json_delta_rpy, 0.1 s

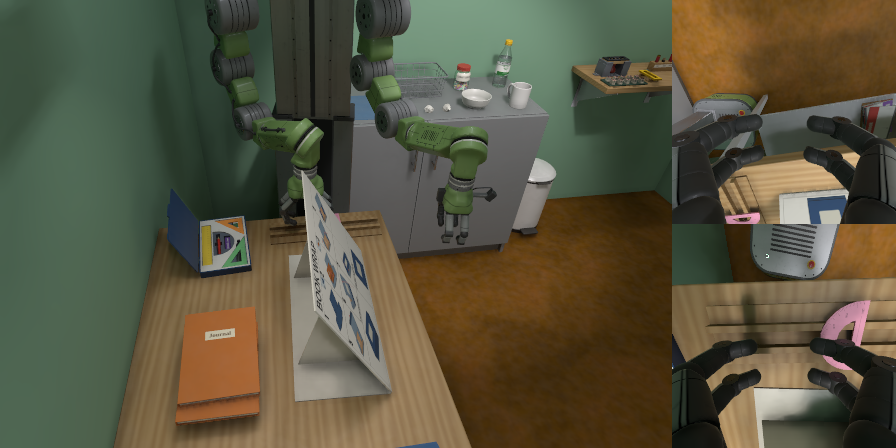R 376 14 907, 0 -1 -100, -19 98 -1, 51, tips 18 -33 132, 18 33 132, -18 33 132, -18 -33 133. L 451 388 942, 0 -1 -100, 100 0 0, 42, tips 18 29 131, 18 -29 131, -18 -29 131, -18 29 130. Base. Camera 1378 120 1703, -78 -2 -63, -4 100 2

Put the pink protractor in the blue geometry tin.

{"right": {"position": {"x": -5.2, "y": 16.6, "z": 0.6}}, "left": {"grip": 0.34}}
